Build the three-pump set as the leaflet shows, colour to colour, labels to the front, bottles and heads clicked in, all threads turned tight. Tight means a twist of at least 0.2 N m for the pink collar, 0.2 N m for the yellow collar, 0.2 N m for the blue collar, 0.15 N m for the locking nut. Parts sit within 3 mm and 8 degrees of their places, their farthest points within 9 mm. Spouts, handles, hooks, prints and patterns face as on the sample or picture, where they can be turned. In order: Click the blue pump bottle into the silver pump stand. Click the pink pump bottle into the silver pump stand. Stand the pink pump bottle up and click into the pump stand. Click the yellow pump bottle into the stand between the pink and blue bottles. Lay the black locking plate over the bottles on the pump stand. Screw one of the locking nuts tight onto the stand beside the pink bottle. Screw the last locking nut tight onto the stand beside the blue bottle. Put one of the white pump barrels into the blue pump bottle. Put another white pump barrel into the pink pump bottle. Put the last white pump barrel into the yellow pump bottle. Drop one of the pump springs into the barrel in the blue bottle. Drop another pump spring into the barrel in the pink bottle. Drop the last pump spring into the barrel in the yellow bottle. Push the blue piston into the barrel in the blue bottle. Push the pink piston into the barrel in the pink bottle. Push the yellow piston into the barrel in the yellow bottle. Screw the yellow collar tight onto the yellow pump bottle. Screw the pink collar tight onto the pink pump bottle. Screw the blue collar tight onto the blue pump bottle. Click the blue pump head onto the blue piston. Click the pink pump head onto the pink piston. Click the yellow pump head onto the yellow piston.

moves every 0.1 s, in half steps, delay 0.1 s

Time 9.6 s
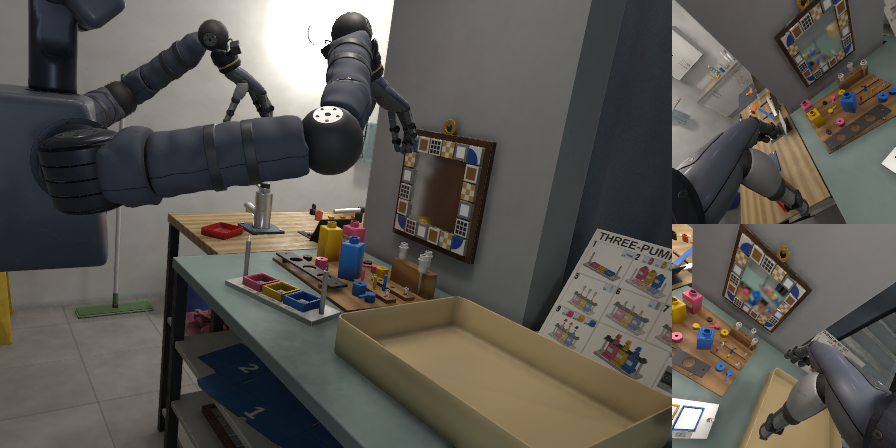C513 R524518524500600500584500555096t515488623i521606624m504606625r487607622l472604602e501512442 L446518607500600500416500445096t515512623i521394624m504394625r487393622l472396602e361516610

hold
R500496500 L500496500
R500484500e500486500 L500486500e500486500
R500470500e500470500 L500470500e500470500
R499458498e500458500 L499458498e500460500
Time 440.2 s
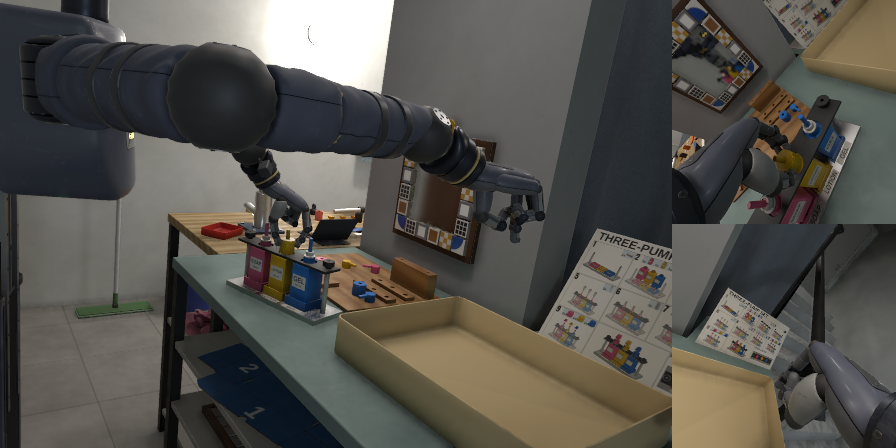C513 R573538444541590512587457523000t521544580i518547624m506544575r490540566l478539560e477501373 L484577542499600500403499476026t514474624i524433625m506433625r490457556l478458551e435493605

L498500501499600498500
L500502500498592501500e481440499
L500500500497558499500
hold
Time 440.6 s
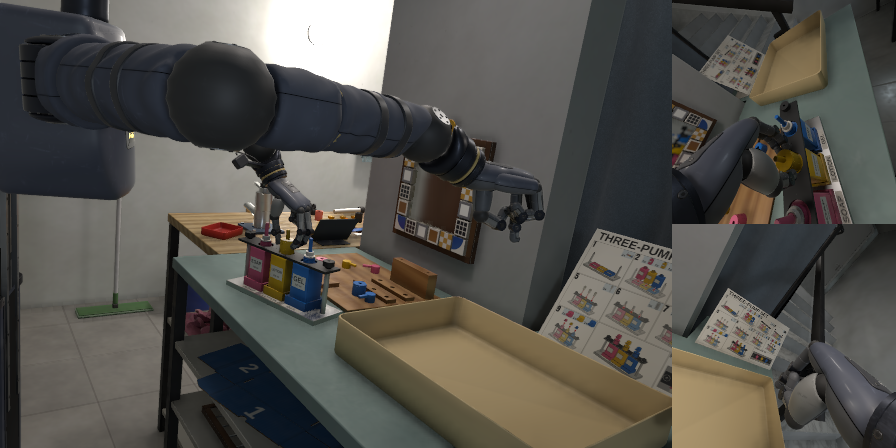C513 R572538445541590512587457523000t521544580i518547624m506544575r490540566l478539560e477501373 L484577542499600501411499546026t514474624i524433625m506433625r490457556l478458551e424486610

L501500502
Lt501489498
hold
Lt501491499i500503500m500505499
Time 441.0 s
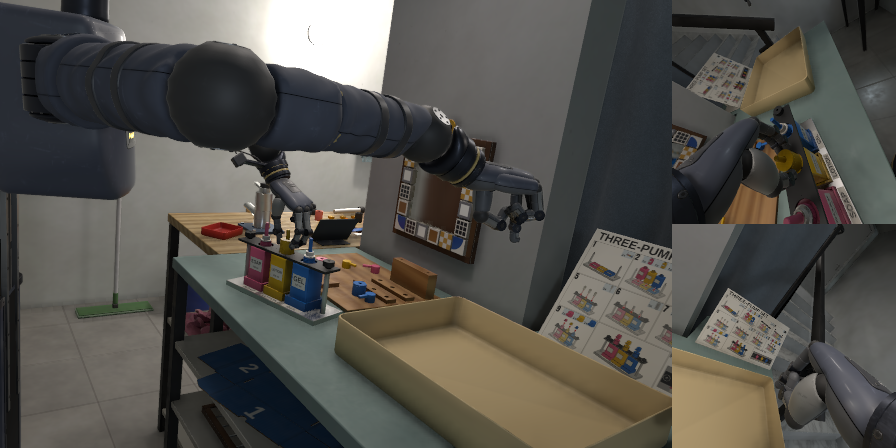C513 R572538445541590512587457523000t521544580i518547624m506544575r490540566l478539560e477501373 L484577542500600500416500554026t515474624i524433625m506433625r490457556l478458551e424484609

L500500500500498500500t500497500i500501500m500502500
L500500500500490500500t500501500i500499500m500499500
L499502498501456502500t500502500i500498500m500498500
L498502501501422502500t500503500i500496500m500497500
L499500503500404500500t500504500i500496500m500496500
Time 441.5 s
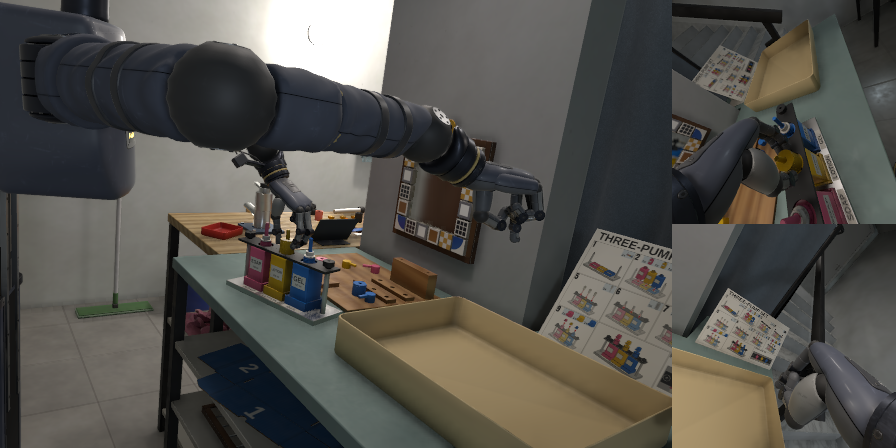C513 R572538444541590512587457523000t521544580i518547624m506544575r490540566l478539560e477501373 L484577542499600500409499542029t514476625i524432625m507431625r490457556l478458551e423488611

L501498502501398497500i500498500
L502500499502396499500i500499500m500497500r500501502l500500501e581532451
L503500496502398499500i500499500r500502503
L501500497503398501500i500498500r500502506l501502505e583520434
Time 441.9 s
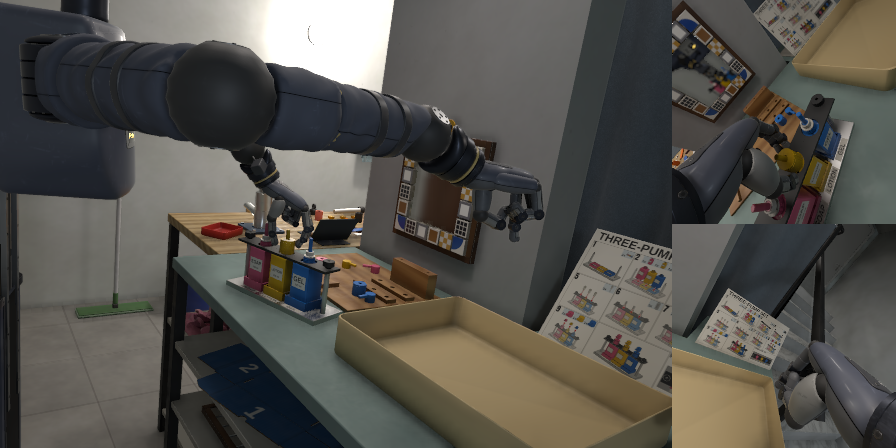C513 R572538445541590512587457523000t521544580i518547624m506544575r490540566l478539560e477501373 L483577543500600499402500478036t514479625i524429625m507427626r490457556l478458551e433499606

L497500499501398502500t501501500l501501503e577516432
L498500501501398502500l501502505
L499502498501398502500r500500502l500501504e555508437
Re501502502 L499502498501398502500r500500502e552468435
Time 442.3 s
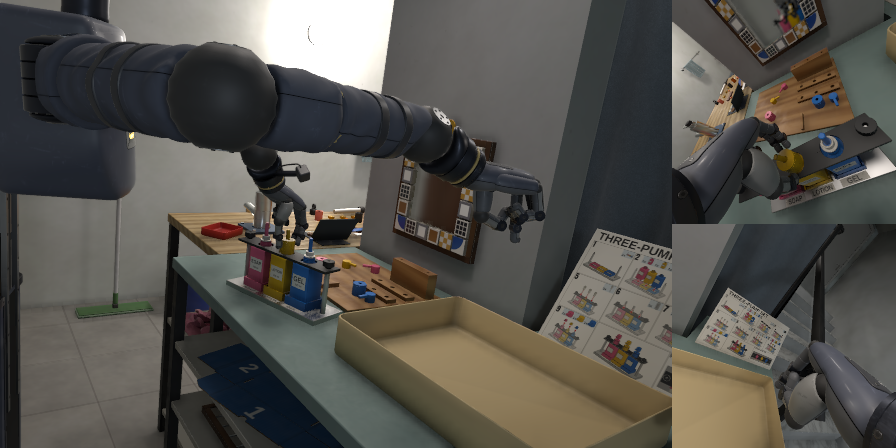C513 R572538444541590512587457523000t521544580i518547624m506544575r490540566l478539560e477501373 L484577543500600499453499412039t515480625i524427625m507426626r490459562l479460556e448505593

L500498500503402501500r500500502e543452439
L502496499503434501500r500500502l501500501
hold
Lr500501501
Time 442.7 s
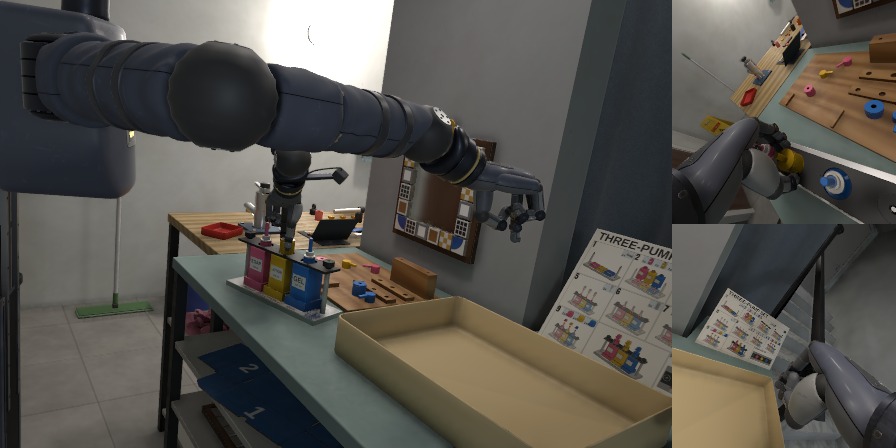C513 R573538444541590512587457523000t521544580i518547624m506544575r490540566l478539560e477501373 L484577542500600500517500401039t515480625i524427625m507426626r490459565l478461559e456499582

Lr500501501
Lt500496500i500502501m500504500
L500500500500502500500t500494500i500504501m500506500
L502500499500504500500i500505500m500506500
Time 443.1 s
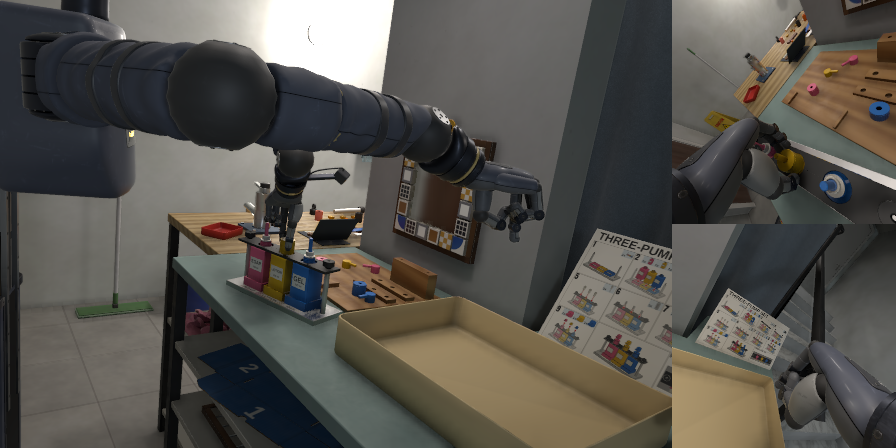C513 R572538445541590512587457523000t521544580i518547624m506544575r490540566l478539560e477501373 L484577543500600500518500402038t515480625i524427625m507427626r490460566l479461560e457499582

L500500500500506500500t500498500m500502500
L500500500500510500500t500495499i500504499m500503499r500500499
L500500500500540500500t501490498i499505499m500505498r500500497l500500498e492480511
L500500500499578498500i499505499l501500497
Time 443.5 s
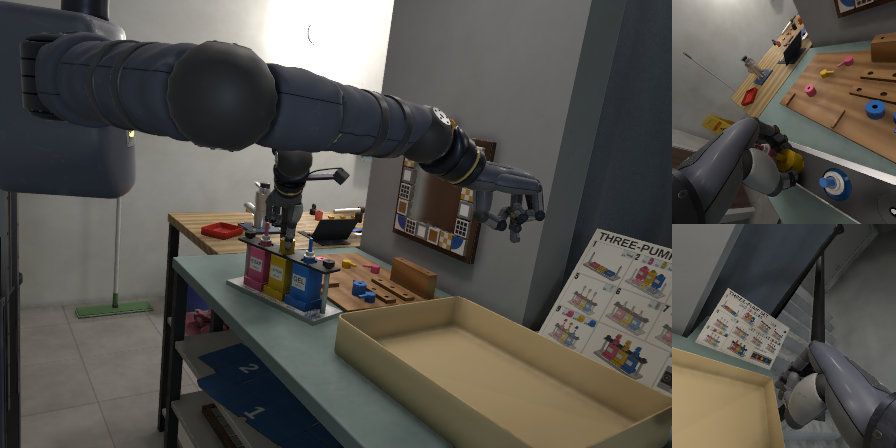C513 R572538445541590512587457523000t521544580i518547624m506544575r490540566l478539560e477501373 L484577542500600500513500401028t515475625i524432625m507432626r490460566l479461560e456499582

L500498500500598500500t500490498i499505499m500505499r500500497e476462531
L500498500500602500500t500489498i499506499r500500497l501499497
L500500500498600501500t500488497m499506498r500500497
L500500500498600501500t501487497i499506499r500500497l500500498
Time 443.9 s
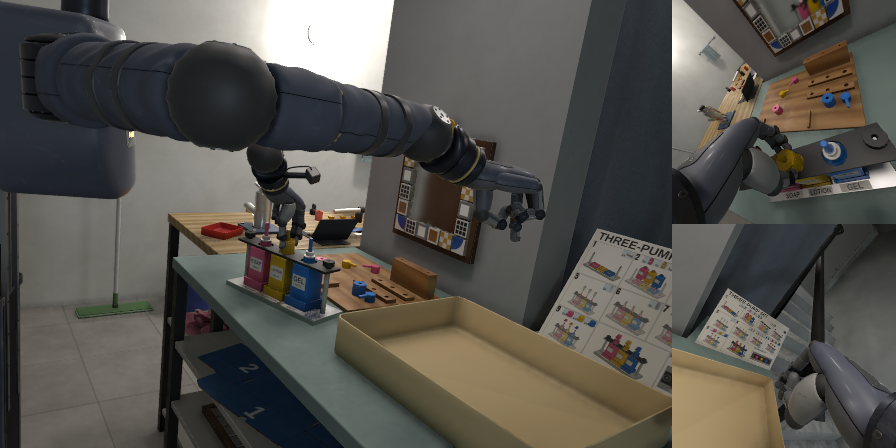C513 R572538444541590512587457523000t521544580i518547624m506544575r490540566l478539560e477501373 L484577542500600500449500414026t515474624i523433625m507433625r490460562l479461556e452492588

L500500500500602500500t500489497r500500497l500500498e423506577
L500500500499602498500t500491498i500505499m500505499l500500498e408522582
L500500500499602498500t500492498m501504499r500499498l500499498e402524576
L500500500500602500500i500504499r500499498
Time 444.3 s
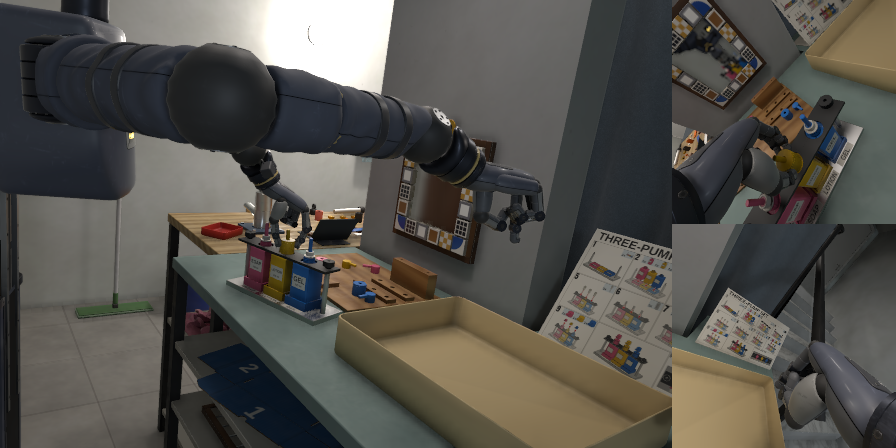C513 R572538445541590512587457523000t521544580i518547624m506544575r490540566l478539560e477501373 L484577542499600500404499472025t515474624i523433626m505433625r490460559l479460553e436492604

L499502498500602500500t500493498m500503499l500499499
L499502498498596501500i499503499m500503499r500499499l500499499e478440500
L499500498497562499500r499498500
L502498499497524499500t501491498i499505499m500505498
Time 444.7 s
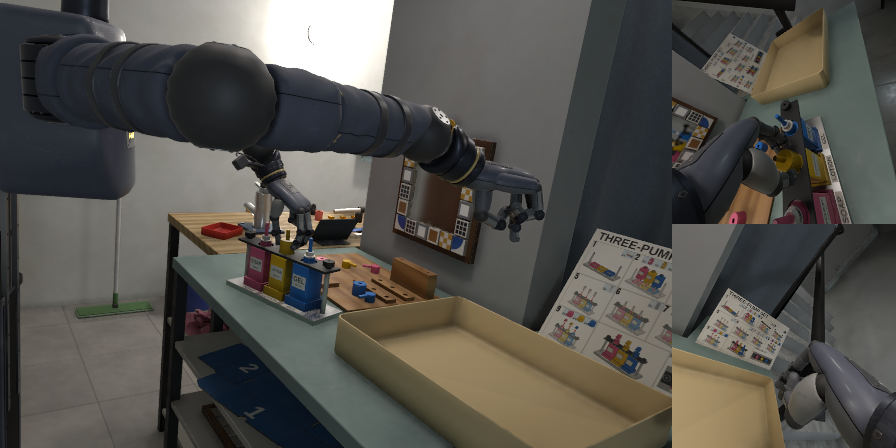C513 R572538445541590512587457523000t521544580i518547624m506544575r490540566l478539560e477501373 L484578543499600501411499545026t514474624i524433625m506432625r490459557l478459552e424487610

Lt501487497i500506499m500506498r500499499
L500498500500500500500t501486497r500499499
Lt501488498
L501500497500498500500t500496499i499502499m500502499
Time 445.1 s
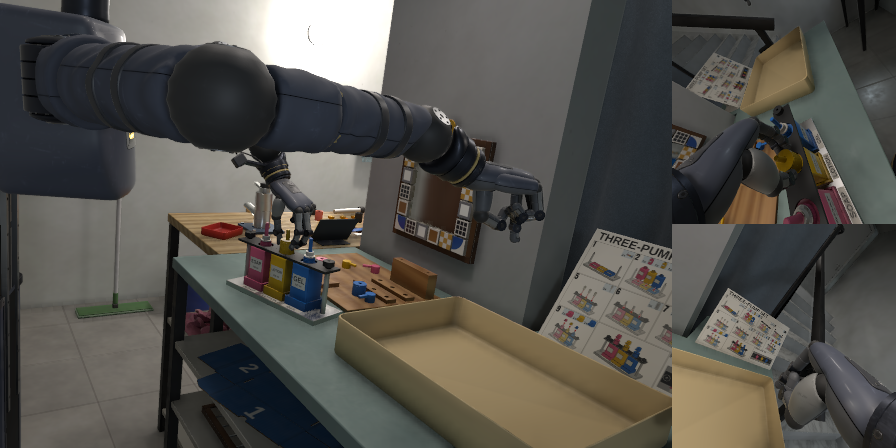C513 R572538445541590512587457523000t521544580i518547624m506544575r490540566l478539560e477501373 L484577543500600500416500554025t515474624i524433626m506433625r490457556l478459551e424484609

L501500497500492500500t500501500i499499500m500499500r500501501e495520507
L499500498501460502500t500502500i499497500m500498500e489558517
L498500501501424502500t500503500i500496500m500496500
L499500503500404500500t501504500i500495500m500496500
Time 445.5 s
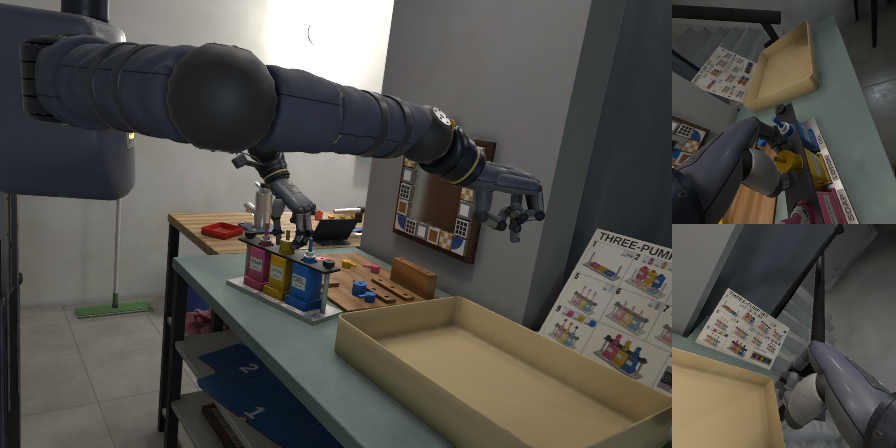C513 R572538445541590512587457523000t521544580i518547624m506544575r490540566l478539560e477501373 L484578542499600500410499543029t514476624i523432625m506432625r490458557l478459551e423489611

L503500501501398497500i500495500m500496500r500500503l501502502e559540471
L504500498502398499500i500497500r500501504l500502505
L501500497502398499500r500501503l500501504e585526442
L500500500503396501500r500502504l500500503e584522436
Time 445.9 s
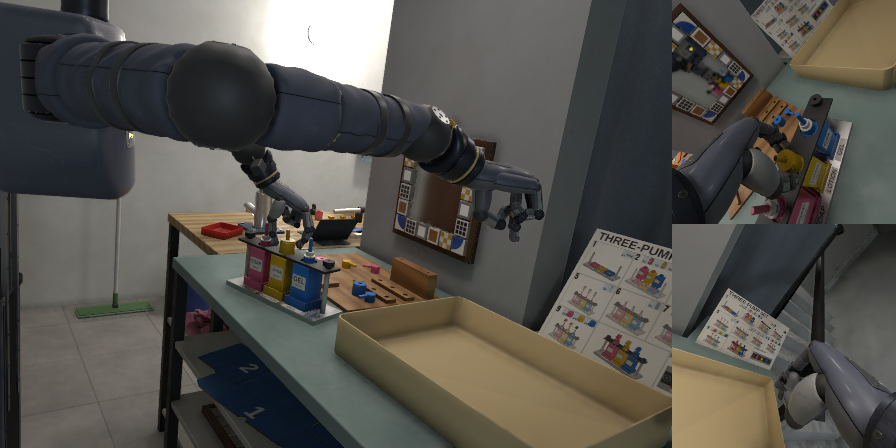C513 R572538445541590512587457523000t521544580i518547624m506544575r490540566l478539560e477501373 L484577543500600499404500471038t515480624i523426625m506427625r490459560l479460554e433500607

L500500500503396501500e577518432
L500500500501398502500r500501503l500500502
L500500500501398502500r500500502e553510441
Re498498501 L497502499501398502500l500500502e553472436
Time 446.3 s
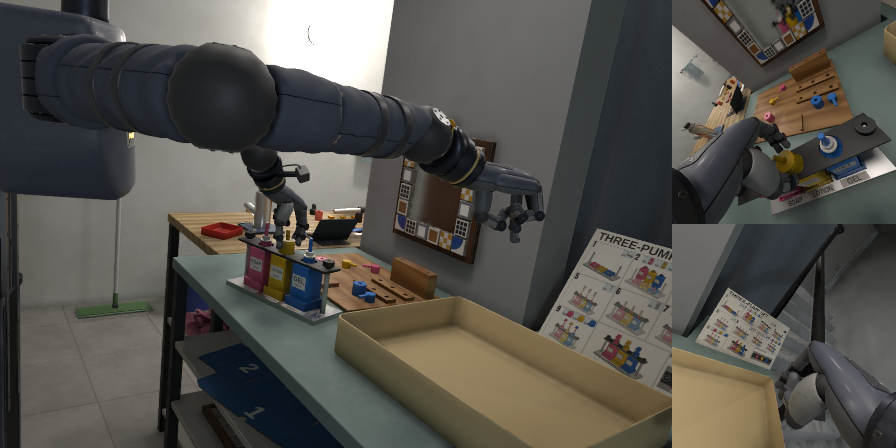C513 R572538444541590512587457523000t521544580i518547624m506544575r490540566l478539560e477501373 L484577543500600499451500413038t515480624i523426625m506426625r490461564l478461557e448505594

L500500500503400501500r500499502e544450438
L500498500503432501500l501500501
L500498500500472500500l501500501
L498500501
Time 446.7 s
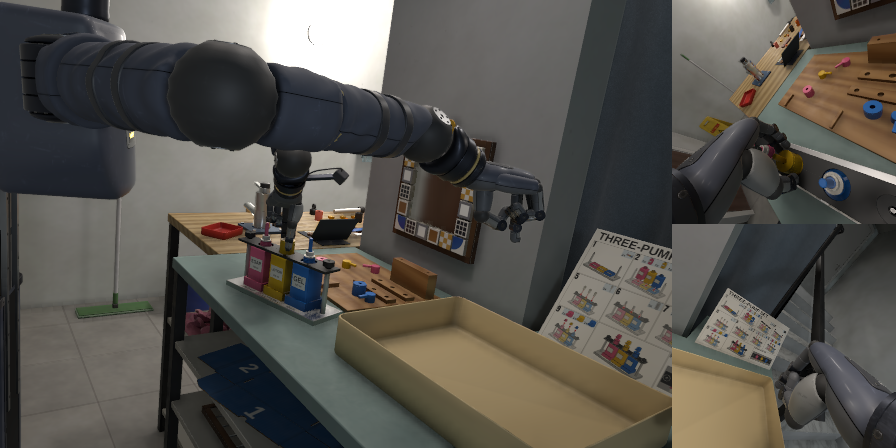C513 R573538444541590512587457523000t521544580i518547624m506544575r490540566l478539560e477501373 L484577542500600501516500401038t515480624i523426625m506426625r490460566l478461559e456499582

hold
L500500500t500497500i500502500m500502500
L502500499500502500500t500495500i500505500m500505500
L499500498500504500500t500495500m500505500
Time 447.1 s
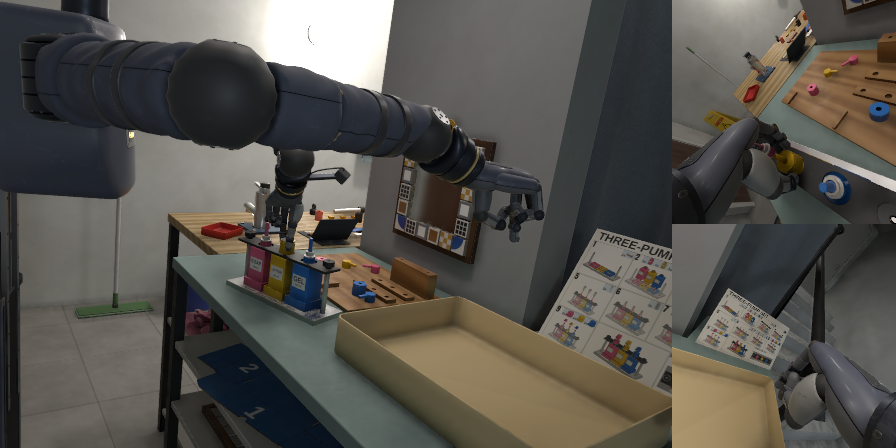C513 R572538445541590512587457523000t521544580i518547624m506544575r490540566l478539560e477501373 L484577543500600500518500402038t515480624i523426625m506426625r490460566l479461559e456500582

L499500498500506500500t500495500i500505500m500505500
L498500501500508500500i500501500m500501500
L499500503500538500500t501492498i500503499m500503499r500500498l500500499e496482505
L501500502500576500500t501487497i500506499m500505498r500500497l500500497
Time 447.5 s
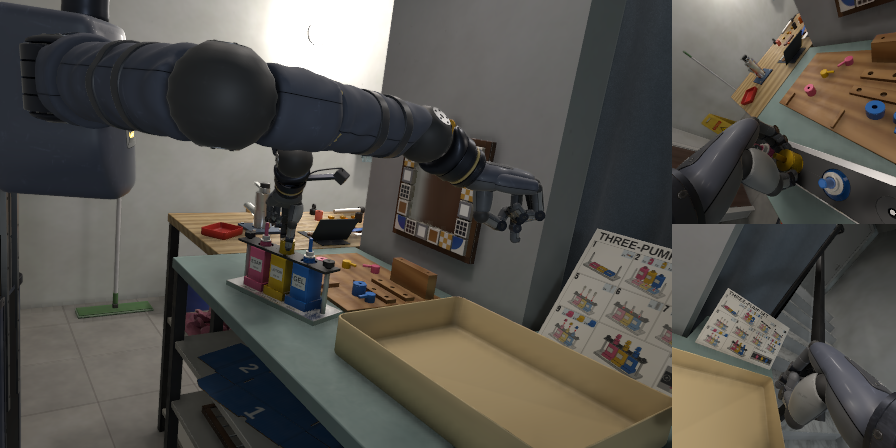C513 R572538445541590512587457523000t521544580i518547624m506544575r490540566l478539560e477501373 L484577542500600500514500401028t515475625i523431626m506432625r490460566l479461559e456499583

L500500500500596500500t501486496i499506498m500505498
L498500501500600500500t500485496i499507498m500507498r500500497l501500497e468464537
L499500503500602500500r500500497
L501500502500602500500r500500497l501499498
